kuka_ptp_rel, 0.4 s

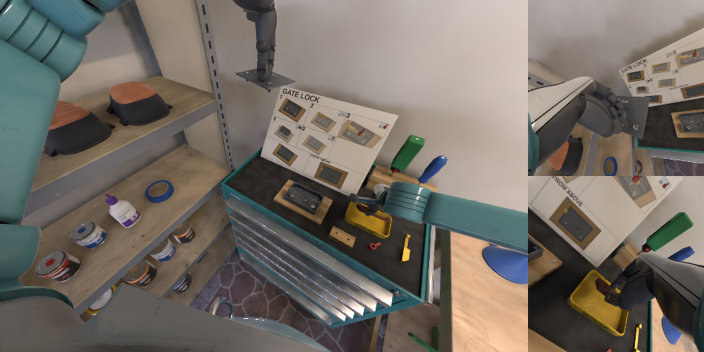R joints 78 46 -100 111 32 -77 97, 498 -219 57, 5 -2 -100, 95 -31 6, 3, tips 15 34 124, 16 59 125, 7 44 63. L joints 117 28 -78 93 77 -102 71, 497 126 424, 0 0 -100, -98 -18 0, 18, tips 15 -29 124, 25 -62 125, 6 -61 125. Torso joints 445. Base. Camera 108 21 542, 66 18 -73, 26 -97 0

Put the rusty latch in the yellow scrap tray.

R: PTP_REL {A1 -0.26, A2 -0.20, A3 -0.04, A4 -0.33, A5 -0.23, A6 0.17, A7 0.08}
R: GRIP(0.0)
L: GRIP(3.0)
